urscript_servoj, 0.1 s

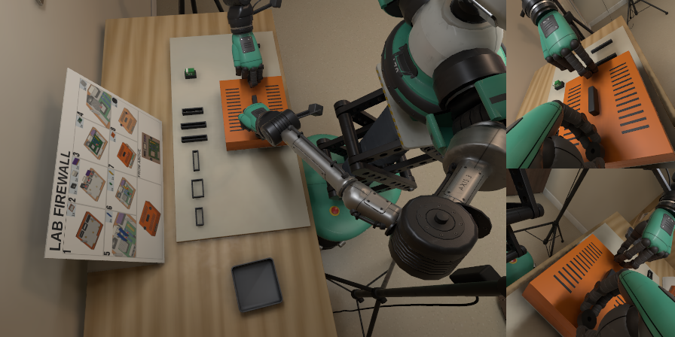R joints 95 58 -96 103 120 -63 -66, 445 -145 93, 1 0 -100, -18 98 0, 17, tips 16 30 124, 24 61 126, 6 63 125, -10 42 56, -22 42 51. L joints 115 45 -120 113 103 -33 -12, 446 39 95, -1 0 -100, -32 95 0, 17, tips 15 -30 124, 24 -61 126, 6 -62 125, -10 -43 56, -22 -42 51. Torso joints 233. Base. Camera 545 455 850, -8 -38 -92, -99 13 4
servoj([1.6522, 1.0136, -1.6779, 1.7976, 2.0881, -1.0943, -1.1495]) # right
rq_move(210) # right
set_thumb([0.016, 0.030, 0.124]) # right
set_index([0.024, 0.061, 0.126]) # right
set_middle([0.006, 0.063, 0.125]) # right
set_ring([-0.010, 0.042, 0.056]) # right
set_little([-0.022, 0.042, 0.051]) # right
servoj([2.0115, 0.7812, -2.0928, 1.9775, 1.7980, -0.5757, -0.2109]) # left
rq_move(210) # left
set_thumb([0.015, -0.030, 0.124]) # left
set_index([0.024, -0.061, 0.126]) # left
set_middle([0.006, -0.062, 0.125]) # left
set_ring([-0.010, -0.043, 0.056]) # left
set_little([-0.022, -0.042, 0.051]) # left
set_torso([0.233])
set_base([0.000, 0.000, 0.0000])

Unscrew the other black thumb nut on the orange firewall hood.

servoj([1.6355, 0.9128, -1.6447, 1.6740, 2.1510, -1.2842, -1.4058]) # right
rq_move(249) # right
set_thumb([0.016, 0.046, 0.119]) # right
set_index([0.022, 0.052, 0.123]) # right
set_middle([0.006, 0.056, 0.122]) # right
set_ring([-0.011, 0.042, 0.057]) # right
servoj([2.1193, 0.7617, -2.1933, 2.0853, 1.3985, -0.5373, 0.4436]) # left
rq_move(249) # left
set_thumb([0.016, -0.045, 0.119]) # left
set_index([0.022, -0.051, 0.122]) # left
set_middle([0.006, -0.054, 0.122]) # left
set_little([-0.021, -0.042, 0.051]) # left
set_torso([0.232])
set_base([0.000, 0.000, 0.0003])
